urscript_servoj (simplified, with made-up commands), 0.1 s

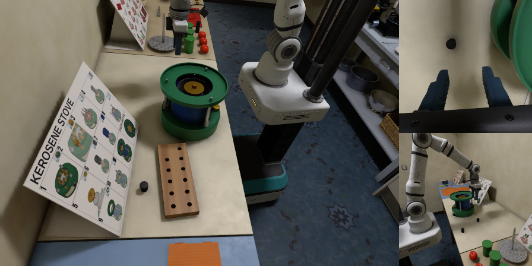R joints 4 12 116 0 53 -1, 493 -28 213, 0 0 -100, 4 100 0, 42. Torso joints 474. Base. Camera 683 846 722, -25 -63 -73, -96 23 13
servoj([0.0646, 0.2008, 2.0172, -0.0016, 0.9263, -0.0246])
rq_move(158)
set_torso([0.474])
set_base([0.000, 0.000, 0.0000])

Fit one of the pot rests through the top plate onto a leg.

servoj([0.1337, 0.2885, 2.0504, -0.0137, 0.8038, -0.0738])
